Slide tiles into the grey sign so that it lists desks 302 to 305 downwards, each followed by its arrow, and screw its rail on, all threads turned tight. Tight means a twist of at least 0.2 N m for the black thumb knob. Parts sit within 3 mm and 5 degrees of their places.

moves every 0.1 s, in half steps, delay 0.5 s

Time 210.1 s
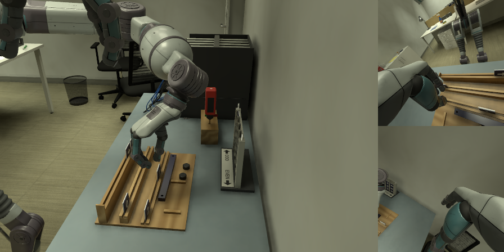C529 R461526346500600500600500493119t521486652i530630654m506630655e334468289 L472625424501600499588500548014t521459653i530425655m505425655e447547527

L466526469502536501500e507512444
L470532474501530498500e505514452
L475536480501522498500e503518461
L486532488500512500500e501516478
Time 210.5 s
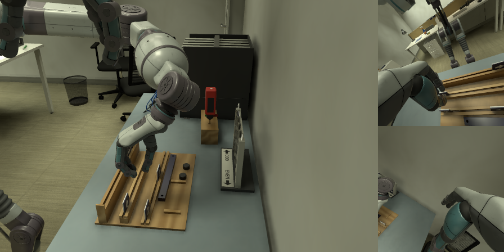C529 R461526346500600500600500493119t521486652i530630654m506630655e335468288 L465628418500600499597500524014t521459653i530425655m505425655e449549519

L496524495
L502514501500502500500
hold
hold
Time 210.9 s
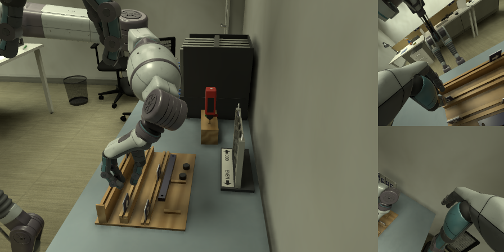C529 R461526346500600500600500493119t521486652i530630654m506630655e335468288 L457635411500600500600500496014t521459653i530425655m505425655e450553505

hold
L500506500
L500512500
L500524500500498500500
